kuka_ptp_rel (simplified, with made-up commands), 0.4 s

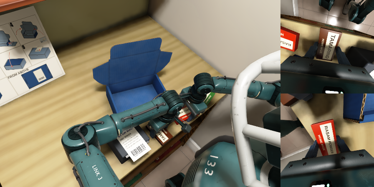R joints 42 53 -61 122 61 -94 -27, 356 -212 15, 1 1 -100, 100 -4 1, 57. L joints 67 5 -91 98 67 -90 -79, 341 -62 16, 0 0 -100, -14 99 0, 59. Torso joints 378. Base. Camera 113 270 758, 45 -39 -80, -50 -85 13

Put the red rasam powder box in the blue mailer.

R: PTP_REL {A1 1.46, A2 0.31, A3 1.02, A4 1.34, A5 1.97, A6 -1.89, A7 0.69}
R: GRIP(55.0)
L: PTP_REL {A1 2.01, A2 0.02, A3 0.52, A4 1.25, A5 2.04, A6 -0.83, A7 0.96}
L: GRIP(56.1)
SET_torso({t1 -1.2})
